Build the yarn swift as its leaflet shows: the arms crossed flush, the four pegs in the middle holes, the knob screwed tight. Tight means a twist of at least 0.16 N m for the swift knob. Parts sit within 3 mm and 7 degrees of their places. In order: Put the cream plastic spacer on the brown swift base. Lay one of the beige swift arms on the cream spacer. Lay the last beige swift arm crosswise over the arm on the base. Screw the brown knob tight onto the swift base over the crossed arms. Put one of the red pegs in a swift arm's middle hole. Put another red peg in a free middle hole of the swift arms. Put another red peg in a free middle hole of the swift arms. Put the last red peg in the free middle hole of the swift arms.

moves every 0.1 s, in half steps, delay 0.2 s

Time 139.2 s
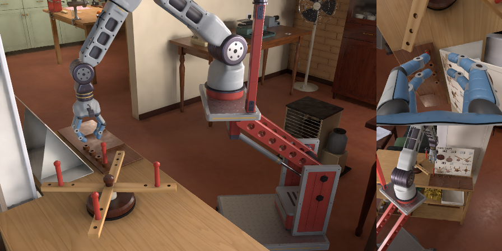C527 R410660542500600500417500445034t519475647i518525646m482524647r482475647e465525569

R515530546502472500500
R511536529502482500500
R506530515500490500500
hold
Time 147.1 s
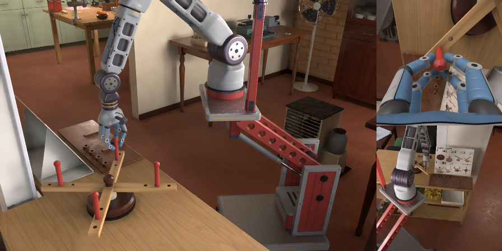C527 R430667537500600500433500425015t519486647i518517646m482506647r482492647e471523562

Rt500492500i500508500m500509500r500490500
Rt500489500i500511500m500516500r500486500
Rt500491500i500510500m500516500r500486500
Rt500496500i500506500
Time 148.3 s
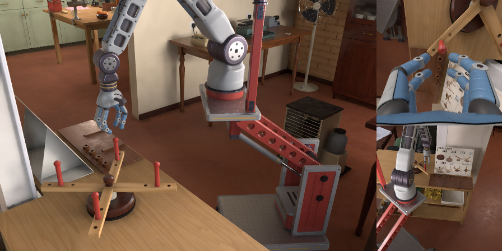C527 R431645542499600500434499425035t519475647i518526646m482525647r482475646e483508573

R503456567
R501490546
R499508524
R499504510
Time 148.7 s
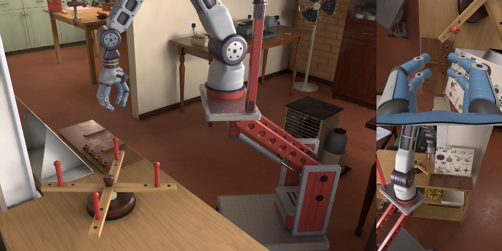C527 R431634557500600499433499425034t519475647i518525646m482525647r482475646e489501583

R500502502
hold
hold
hold
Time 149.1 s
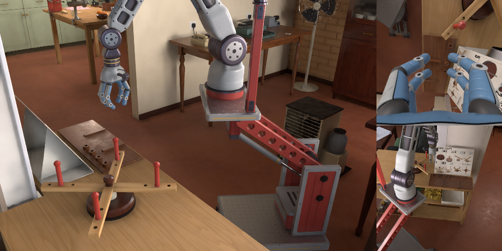C527 R431635560500600500434500425034t519475647i518525646m482525647r482475646e489501583

hold
hold
hold
hold
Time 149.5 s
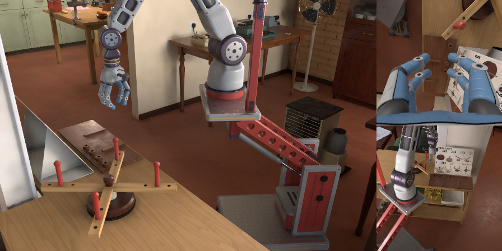C527 R431635560500600500434500425034t519475647i518525646m482525647r482475646e489501583

hold
hold
hold
hold
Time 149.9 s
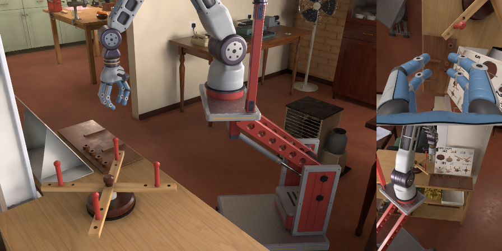C527 R431635560500600500434500425034t519475647i518525646m482525647r482475646e489501583

done
